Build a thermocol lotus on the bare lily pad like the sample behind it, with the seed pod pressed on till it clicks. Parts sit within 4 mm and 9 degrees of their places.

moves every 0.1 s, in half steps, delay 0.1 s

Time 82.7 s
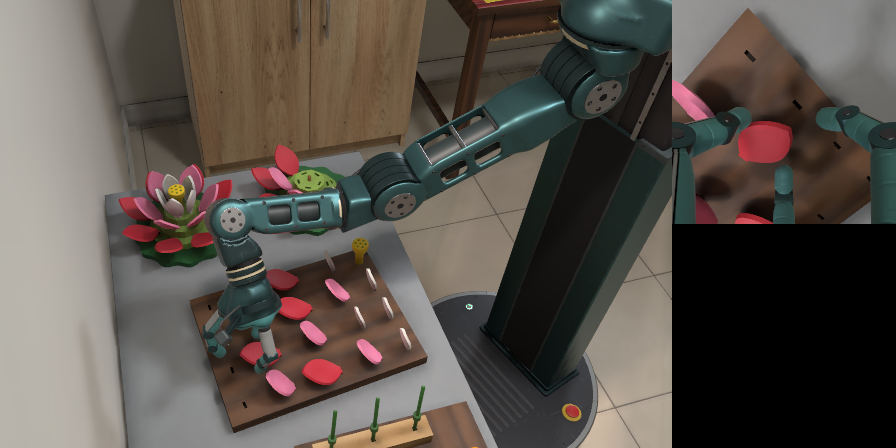C547 R470745407489598486437504577066t500459653i535520652m464521652e528688449

R500508500
hold
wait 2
Rt500505500i496498500m504498501
hold
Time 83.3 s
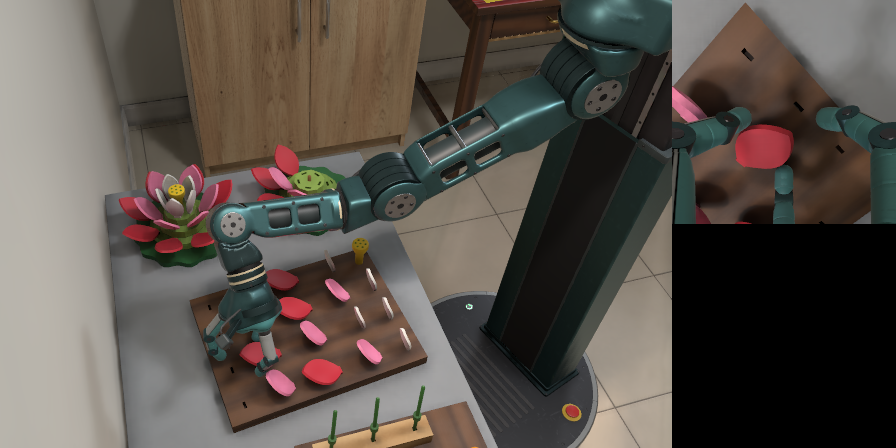C547 R470746407489598486437504577066t500459653i535520652m464521652e528688449

Rt500506500i496498500m504498500
Rt500501500i499500500m501499500
Rt500504499i496498499m506497498
Rt500506498i494496498m508495498
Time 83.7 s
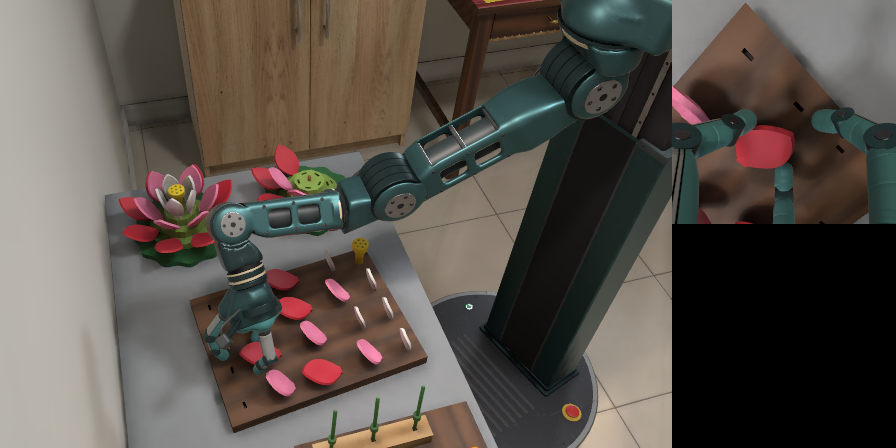C547 R470746407489598486437504577057t500463653i531518652m467519653e528688449

R500498500
R503494501t500507498i495497499
R503488501m507496498
R502482499t500506499
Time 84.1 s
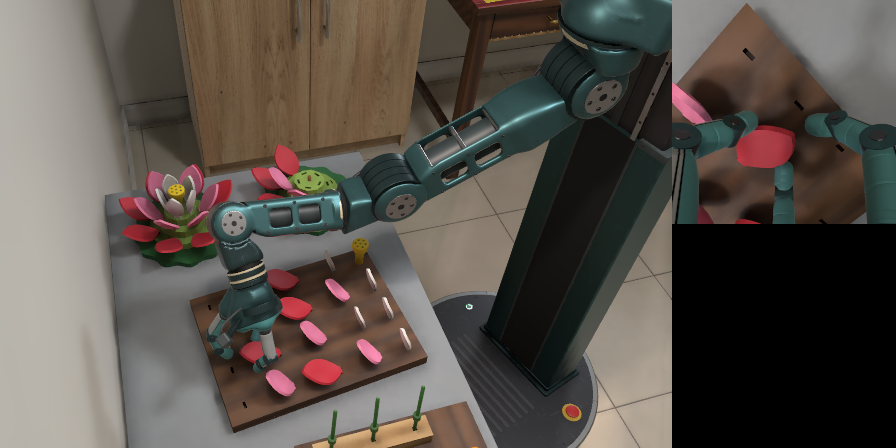C547 R470745407489598486437504577049t500466652i525514650m469518652e528689450

R500474500m507496498
R500466500
R500458500
R500452500t500503499i501500500m506497499
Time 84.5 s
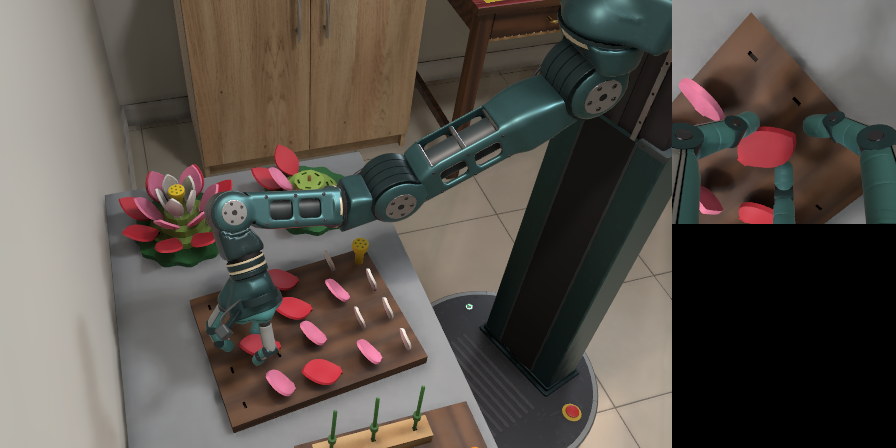C547 R470738407489598486437504577048t500467652i524514650m469518652e528688449

R503454509500506500500i502501500m504498499
R508464529500518500500t500502500i503502501
R514474557500534500500t500501500m502499500
R518478583500548500500t500503499i500500501m504498499
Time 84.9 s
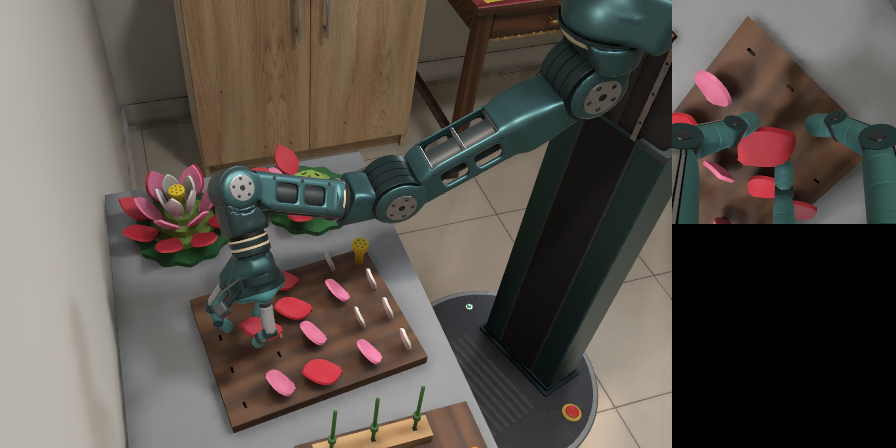C547 R472729414487598488448504585050t500466652i527515651m470517652e530694453

R524482600500558500500
R525484608500562500500t500504499i498499500m505497499
R526484610500562500500i499500500
R527484612500560500500t500502500i501500500m503498500
